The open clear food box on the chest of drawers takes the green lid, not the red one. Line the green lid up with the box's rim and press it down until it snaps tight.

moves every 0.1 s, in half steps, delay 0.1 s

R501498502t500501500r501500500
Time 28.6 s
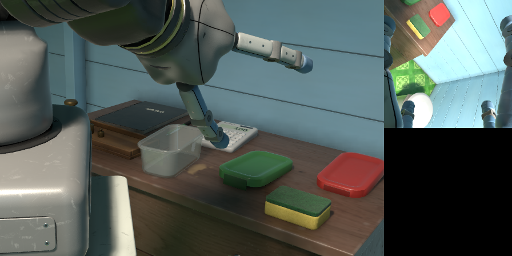C518 R510525375548541578587486453126t500427623i572500623m500572623r428500623e466440355

Rt500506500r504500501
Rr518500505
Rr518500505
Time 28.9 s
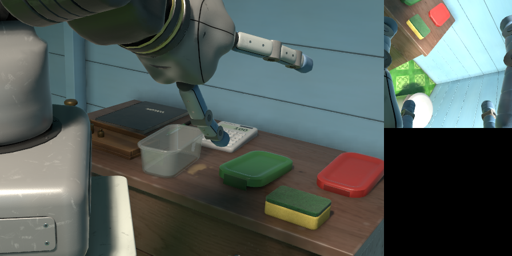C518 R510525375548541578587486453126t500431623i572500623m500572623r430500624e466440355

Rr518500504
Rr518500502
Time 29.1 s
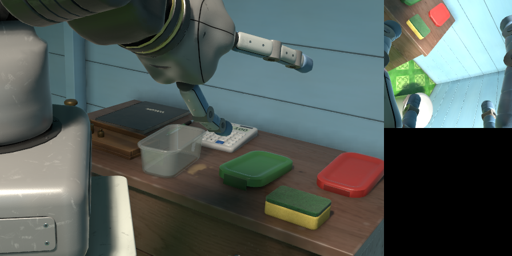C518 R510525375548541578587486453125t500434623i572500623m500572623r445500628e466440355

Rr518500501
Rr518500500
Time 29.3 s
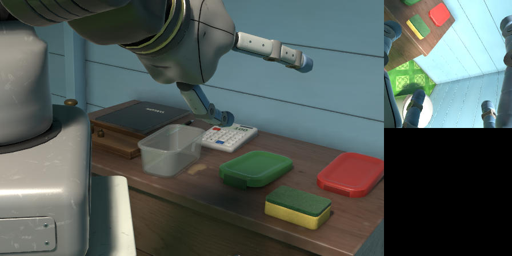C518 R510525375548541578587486453125t500434623i572500623m500572623r452500629e466440355

Rr518500499
Rr518500497
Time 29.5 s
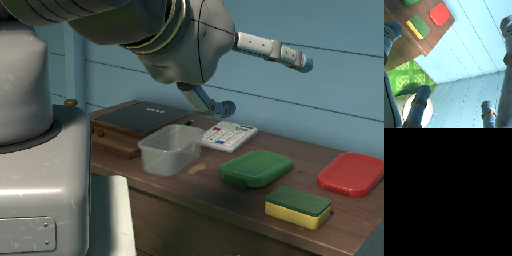C518 R510525375548541578587486453125t500434623i572500623m500572623r465500629e466440355

Rr518500496
Rr517500495
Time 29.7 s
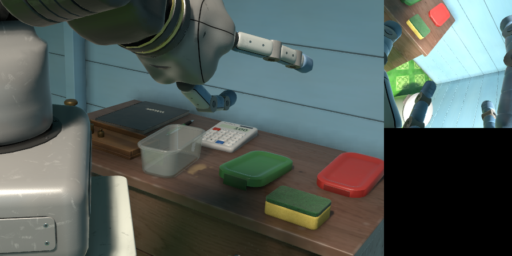C518 R510525375548541578587486453125t500434623i572500623m500572623r473500627e466440355

Rr517500494
Rr516500493
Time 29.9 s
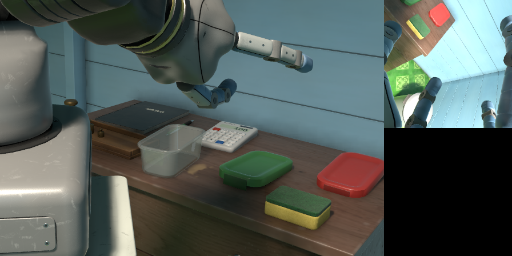C518 R510525375548541578587486453125t500434623i572500623m500572623r485500624e466440355

Rr515500492
Rr515500491
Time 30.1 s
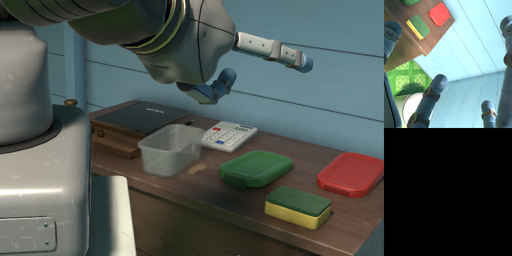C518 R510525375548541578587486453125t500434623i572500623m500572623r492500621e466440355

R502498499r514500490
Rr513500489
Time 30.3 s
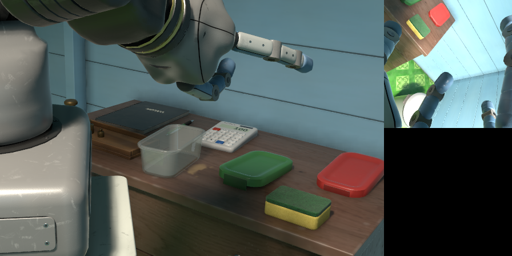C518 R510525375548541578587486453125t500434623i572500623m500572623r500500616e466440355

Rr511500490
Rr508500491
